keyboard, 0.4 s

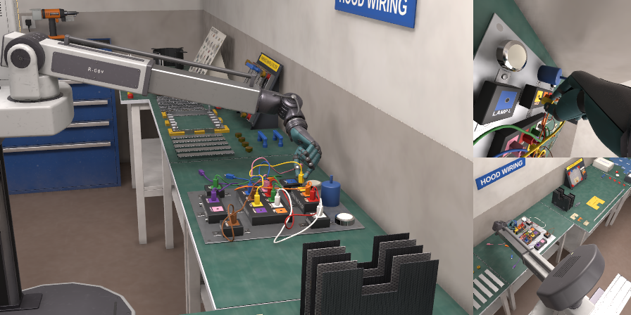R 181 599 1597, -41 65 -64, 88 11 -46, 0, tips 19 45 122, 15 67 123, 6 33 70, -8 28 64, -17 31 56. Base. Camera 678, 0 33 95, 100 0 0

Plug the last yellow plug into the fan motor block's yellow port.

> thumb -1 0 1
